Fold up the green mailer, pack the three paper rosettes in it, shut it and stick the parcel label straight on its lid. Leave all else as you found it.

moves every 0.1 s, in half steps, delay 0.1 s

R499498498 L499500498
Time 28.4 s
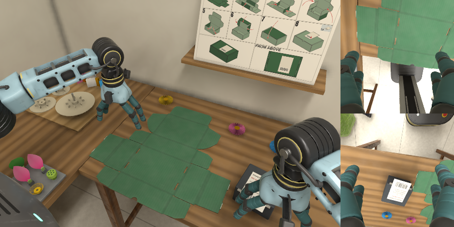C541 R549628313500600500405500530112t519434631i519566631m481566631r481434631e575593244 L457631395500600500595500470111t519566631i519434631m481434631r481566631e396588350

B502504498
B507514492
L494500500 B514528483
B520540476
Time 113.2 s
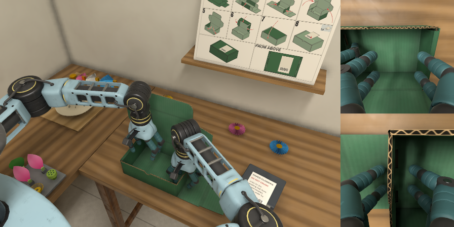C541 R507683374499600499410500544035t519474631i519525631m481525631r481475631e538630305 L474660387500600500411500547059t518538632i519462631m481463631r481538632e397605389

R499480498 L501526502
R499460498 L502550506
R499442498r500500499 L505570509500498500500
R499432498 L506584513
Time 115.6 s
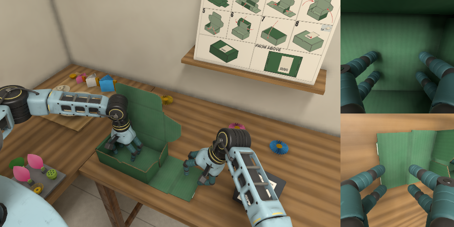C541 R516671370461590520420456541035t519474631i519525631m481526631r481474631e545629284 L453683404500600500411500546061t518540631i519463631m481464631r481540631e378616394

Lt500496500i500498501r500498500
Lm500497501r500497500
L500524500t500495501i500498501m500496501
R500506503 Lr500497501
R498518501500502500500 Lt500495501i500497501
R499534498 Lt500494501m500496501r500497501
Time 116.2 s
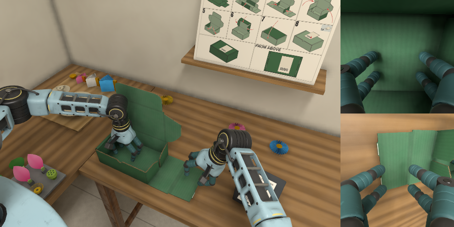C541 R516671370461590520420456541035t519474631i519525631m481526631r481474631e545629284 L453684404500600500411500546061t519540631i519463631m481463631r481539630e379616394

R499552496
R493558498500502500500 Lm500495501
R481546506 Lt500494500r500497500
R474524512 Li500498501
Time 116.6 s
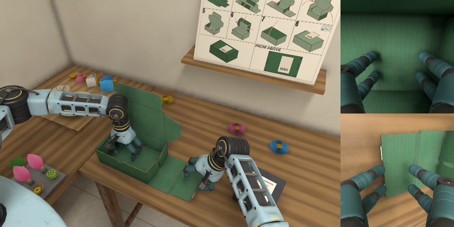C541 R516679370461590521420456542035t519474631i519525631m481526631r481474631e545631283 L453683404500600500411500546061t519539631i519462631m481463631r481539631e379616394

R481504511 Lt500493500
R488490508
R490478506i500497500m500496500r500503500e501488504 Lm500495501r500497500
R490466506t500508499i500491498m500491498r500509499
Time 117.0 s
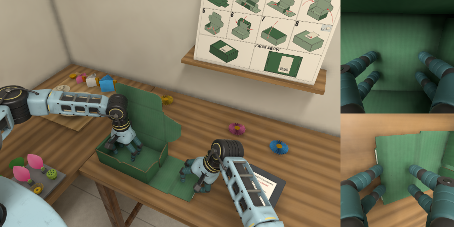C541 R513681371462590521420457542038t519471631i519525631m481526631r481472631e544633284 L453683405500600500411500546060t519539631i519462631m481463631r481538631e379616394

R485456507r500511498 Lt500493500
R481454511 Li500497501m500494501
R473456515 Lt500492500
R467460517r500509498 Lm500493501r500496500
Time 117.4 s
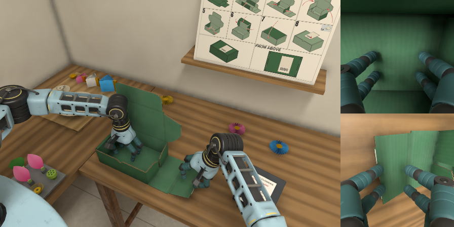C541 R512675371462590521420457542029t518472631i519518629m481518630r481473631e544630285 L453683404500600500411500546060t519539631i519463631m481463631r481538631e379615394

R467468517
R478476511t500504499i500501500m500501500r500507499 Li500496502r500496501
R502482499t500502500i500509502m500509502r500498501 Lt500492500m500493501
R530496485 Lm500493501
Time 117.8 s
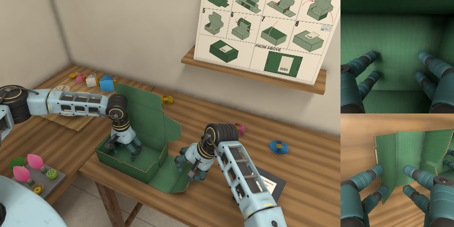C541 R508668373462590520420457542028t518473631i519517629m481517629r481480630e544629289 L453683405500600500411500546060t519538631i519462631m481463631r481538631e378615394

R553526473t501502500 Li500497501
R559554471 Lt500496500r500498500
R544572478m500501500 Lt500497500
R525570489 Lt500498500
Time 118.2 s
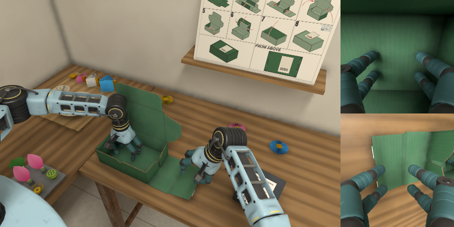C541 R514671370461590521421456542034t519475631i519525631m481525631r481475631e545629284 L453683405500600500411500546057t519535631i519462632m481461632r481537631e378615394

R507554499 Lm500496500r500499500
R500536503 Lt500499500
Li500497500
R498508501 Lt500500501i500497500
